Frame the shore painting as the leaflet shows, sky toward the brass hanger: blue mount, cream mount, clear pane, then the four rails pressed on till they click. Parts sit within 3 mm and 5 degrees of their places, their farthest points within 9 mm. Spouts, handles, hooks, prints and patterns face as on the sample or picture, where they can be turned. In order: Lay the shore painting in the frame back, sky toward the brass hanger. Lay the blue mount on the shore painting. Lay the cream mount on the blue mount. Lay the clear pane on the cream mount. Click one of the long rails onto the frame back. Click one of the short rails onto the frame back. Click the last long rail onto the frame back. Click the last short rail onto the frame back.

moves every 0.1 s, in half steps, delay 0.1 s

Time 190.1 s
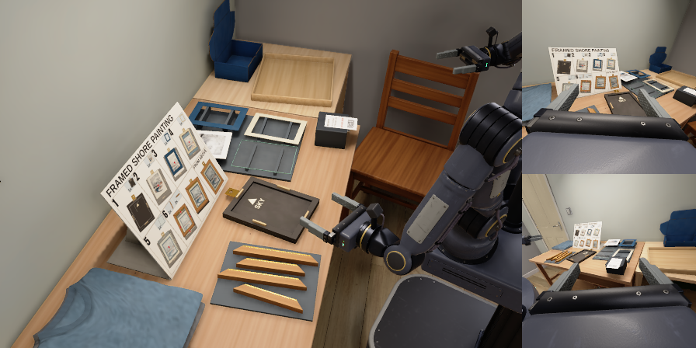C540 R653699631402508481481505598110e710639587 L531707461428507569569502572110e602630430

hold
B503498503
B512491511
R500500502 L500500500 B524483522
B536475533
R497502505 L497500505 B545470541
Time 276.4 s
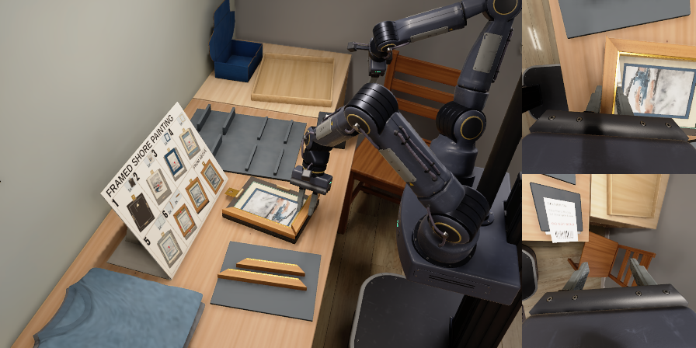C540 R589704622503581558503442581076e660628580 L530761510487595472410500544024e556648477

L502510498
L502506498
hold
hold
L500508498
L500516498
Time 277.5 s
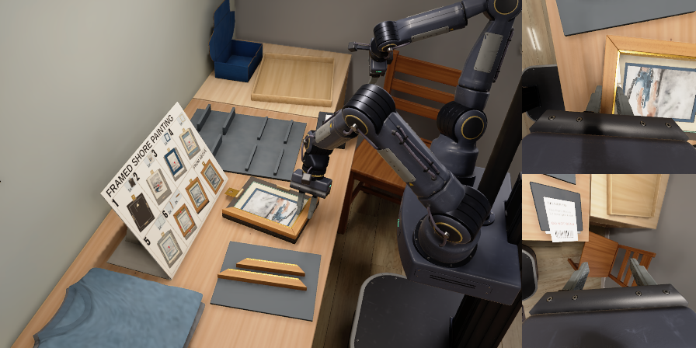C540 R589704622503581558504442581076e660628580 L530763510486595471410500544024e556649478

L502504500
L502502500
L502500500
hold
hold
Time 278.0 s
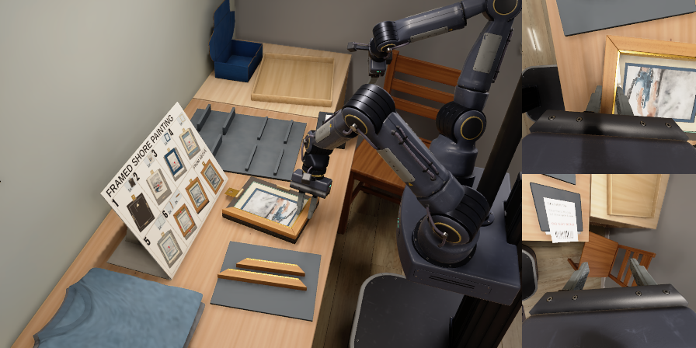C540 R589704622503581558503442581076e660628580 L530763510486595471410500544024e556649478

L502498500
L502496500
hold
L502494500
hold
hold
L502496500502500500510
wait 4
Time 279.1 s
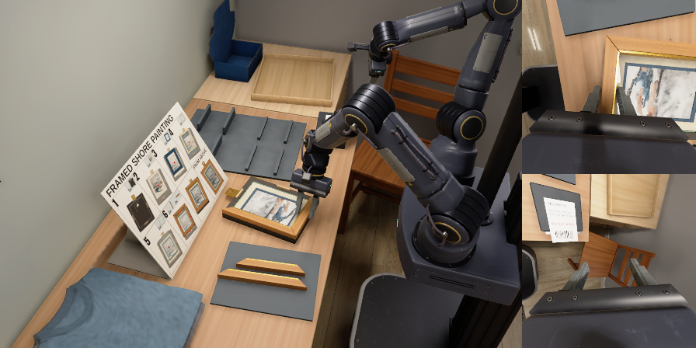C540 R589704622503581558503442581076e660628580 L530763510486595471410500544034e556648478

hold
L500498498
L500482496500502500500
L496466490500504500500
L488454474500514500500
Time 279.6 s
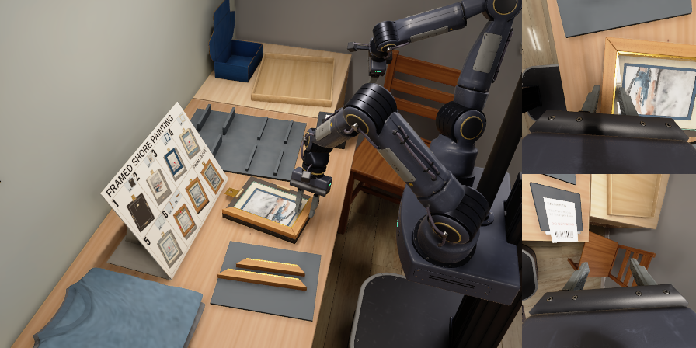C540 R589704622503581558503442581076e660628580 L529759509486595472411500545034e557647476

L476452454500526500500
L463460430500542500500
L453470410500556500500
L447480400500564500500
L445490396500566502500
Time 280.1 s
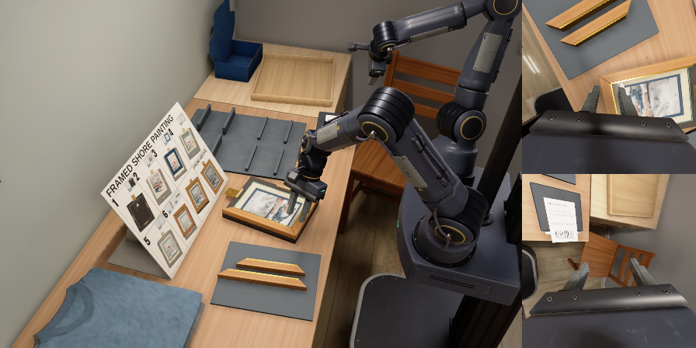C540 R589704622503581558503442581076e660628580 L518750488475595481440500580034e562639455

L447500398500566502500
L451508398500568500500
L455518402500566500500
L457524406498564502500
L465528418498556502500
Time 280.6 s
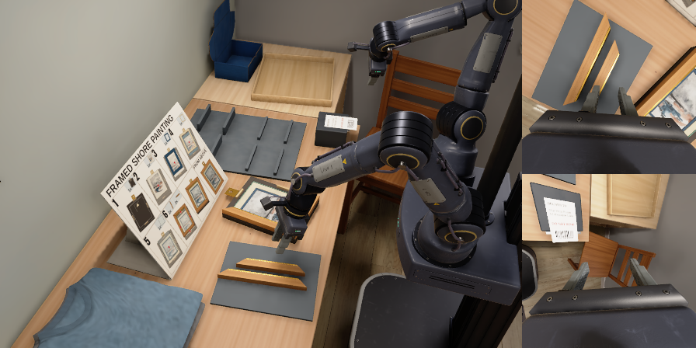C540 R589704622503581558503442581076e660628580 L506754465469595497489500599034e566640434

L473528432500546500500
L482522452500532500500
L488514470500520502500
L496506488500510502500
L500502496500504500500
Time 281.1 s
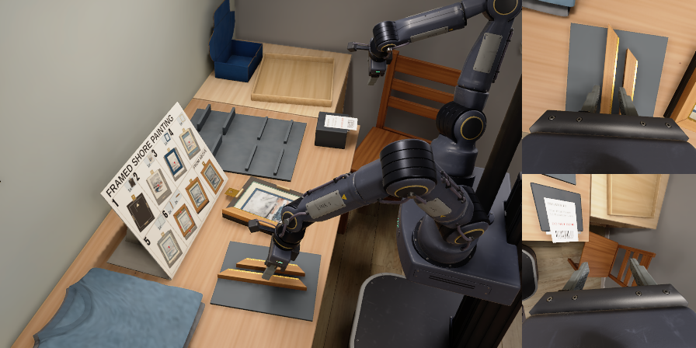C540 R589704622503581558503442581076e660628580 L502759453469595505516500599034e565645423

hold
hold
L498512502
L492526502
L490534502
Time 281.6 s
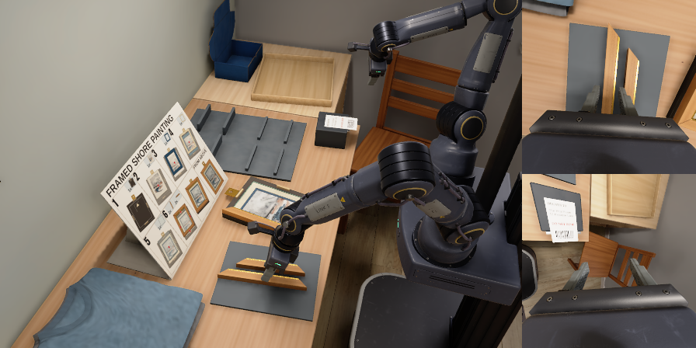C540 R589704622503581558503441581076e660628580 L501762454470595505516500599034e562647424

L492534502
L494524502
L498512500
L500504500
hold
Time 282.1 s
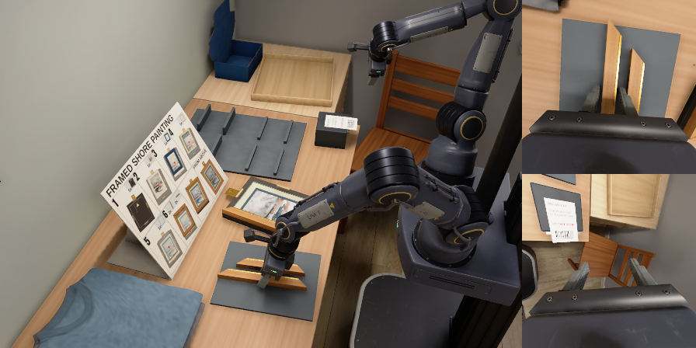C540 R589704622503581558503441581076e660628580 L499768454470595505516500599034e558650425

hold
hold
L502498500500500500466
hold
hold
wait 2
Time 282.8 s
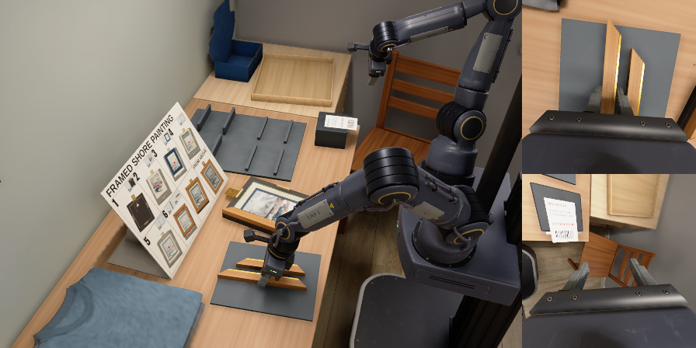C540 R589704622503581558503441581076e660628580 L499768454470595505516500599024e558650425

hold
L502490500
L502474502500498500500
L502460508500490500500
L502454518500478500500
L500452530500462500500
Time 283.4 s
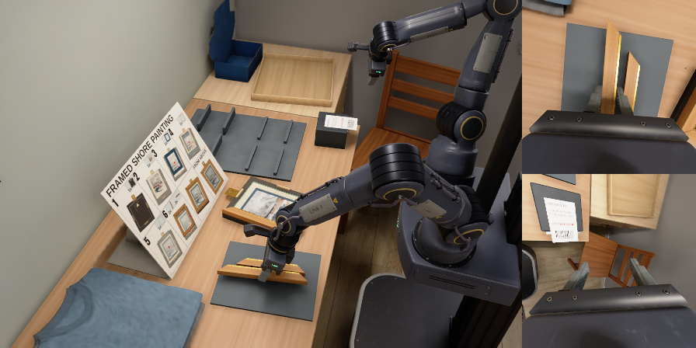C540 R589703622503581558503441581076e660628580 L499761456469595503508500600024e561647426

L500456542500448500500
L502462552500438500500
L506470554500434500500
L508476554500432500500
L510478556500430500500
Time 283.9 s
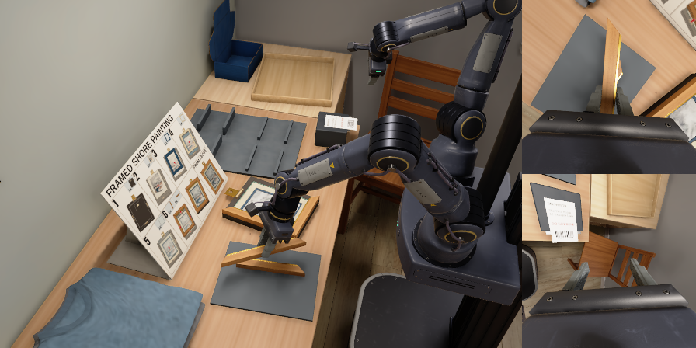C540 R589704622503581558503441581076e660628580 L500752470473595484449500586024e561642442

L514482558500430500500
L516486560500432500500
L518490562500432500500
L519492564500432500500
L519494564500432500500
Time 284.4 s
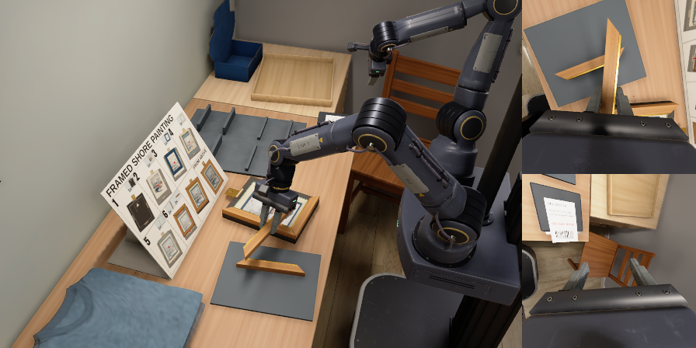C540 R589704622503581558503441581076e660628580 L503749485486595472411500546024e556644459

L521494568502432500500
L523496572502432500500
L523498576500432500500
L521502576500432500500
L521504578502432500500
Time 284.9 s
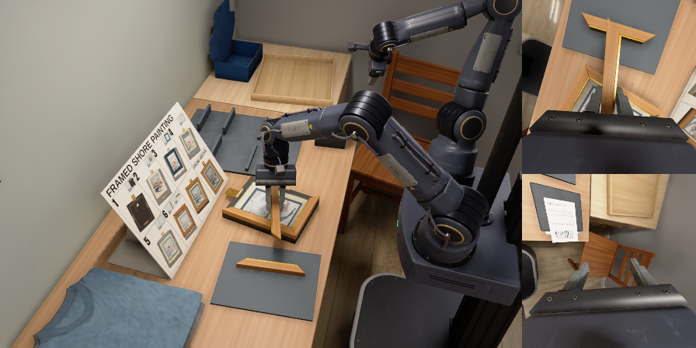C540 R589704622503581558503442581076e660628580 L508748504505595469401500486024e553651475

L521508582502430500500
L521512584500432500500
L519516586500434500500
L517518590502434500500
L515520584502436500500
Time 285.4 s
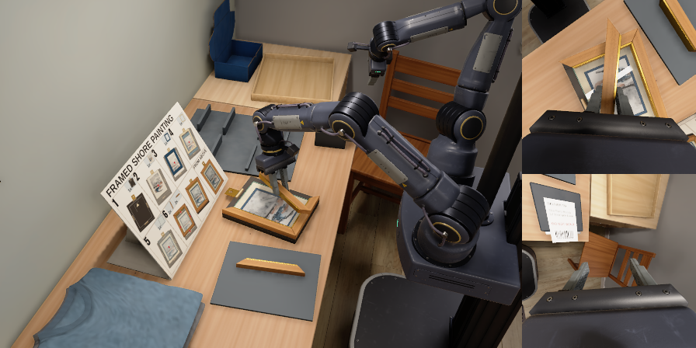C540 R589704622503581558503442581076e660628580 L514753530523595479432500427024e550662490

L511524578502442500500
L510522560500456500500
L506516538500472500500
L504508518500486500500
L502502504502494500500
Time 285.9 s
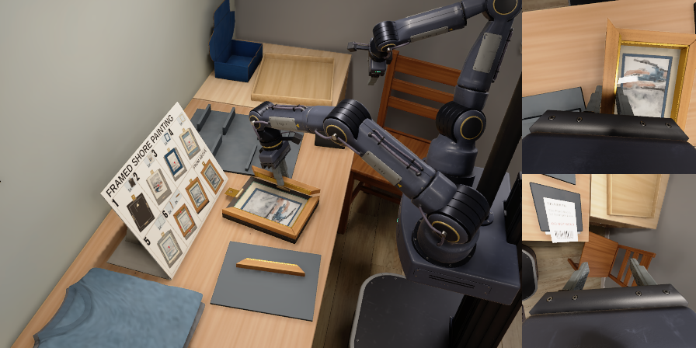C540 R589704622503581558503442581076e660628580 L515757541529595486456500410024e549671498

hold
hold
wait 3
L500500496
hold
hold
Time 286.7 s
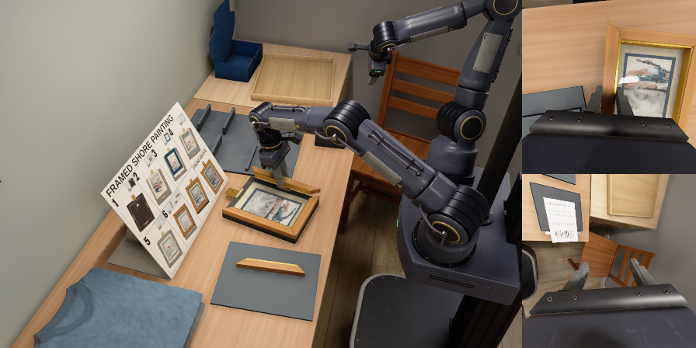C540 R589704622503581558503442581076e660628580 L515757541528595487456500410024e549671497

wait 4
L502504498
L502510496
L502516494
L500518496
L500516496
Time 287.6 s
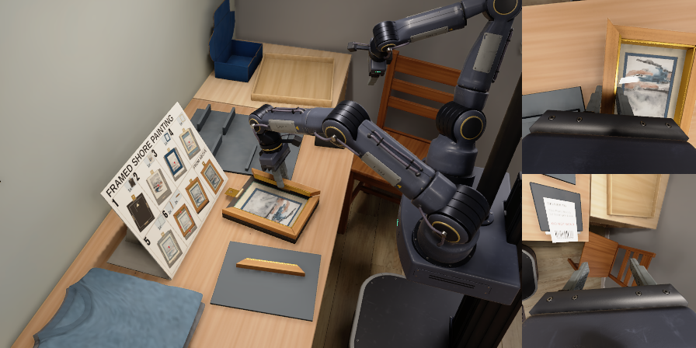C540 R589704622503581558503442581076e660628580 L515760541528595487456500410024e549672497

L500514498
L502508498
L502504498
hold
L500500498
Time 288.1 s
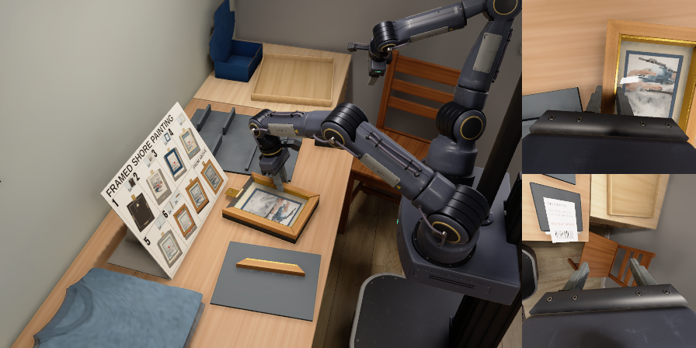C540 R589704622503581558503442581076e660628580 L515763540528595487456500410024e548673498

hold
hold
L502508498
L504516496
L504520496
